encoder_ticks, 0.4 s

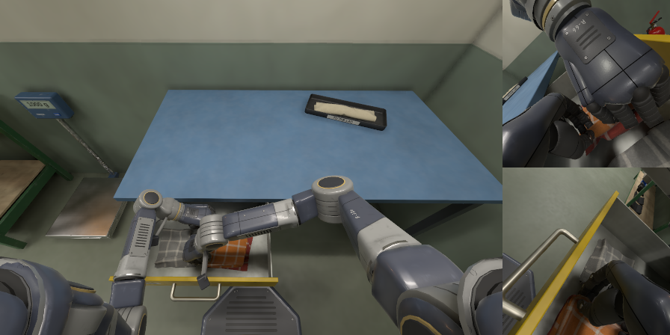R joints -7 55 -101 83 51 -54 11, 254 153 773, 0 -24 -97, 1 97 -24, 1, tips 17 41 123, 22 57 126, 4 57 125, -13 52 121, -28 53 110. L joints 79 13 -72 84 64 -95 -97, 358 151 772, 0 -25 -97, 1 97 -25, 0, tips 17 -44 122, 21 -59 125, 4 -57 125, -12 -53 122, -28 -55 109. Torso joints 609. Base. Head 0 52. Camera 108 1 1463, 61 0 -79, 0 -100 0
1963,2668,896,2996,2625,1433,2170,1,17,41,123,22,57,126,4,57,125,-13,52,121,-28,53,110,2944,2201,1228,3004,2771,966,946,0,17,-44,122,21,-59,125,4,-57,125,-12,-53,122,-28,-55,109,609,0,0,2048,2048,2640

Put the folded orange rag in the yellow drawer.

1965,2676,885,2997,2631,1441,2175,0,17,56,117,21,46,122,5,52,123,-13,52,122,-28,53,110,2939,2202,1228,3002,2772,971,948,0,17,-54,118,20,-48,121,4,-53,123,-12,-53,122,-27,-55,109,609,0,0,2048,2048,2640
